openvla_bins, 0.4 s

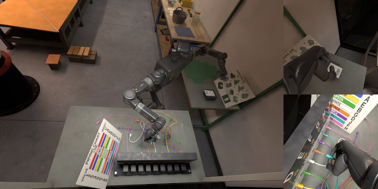R 77 383 1045, 25 79 55, -96 16 22, 2, tips 18 34 106, 18 57 108, 7 45 63, -10 43 56, -22 42 51. L 797 -168 1359, -36 74 57, -77 -58 26, 14, tips 17 -27 106, 17 -68 108, 6 -44 74, -10 -41 66, -21 -39 60. Base. Camera 2057, 15 -56 -81

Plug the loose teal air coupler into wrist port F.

109 154 114 127 134 130 0 128 128 128 128 128 128 128 128 128 128 128 128 128 128 128 128 128 128 128 128 128 38 128 128 128 128 128 128 128 128 128 128 128 128 128 128 128 128 128 128
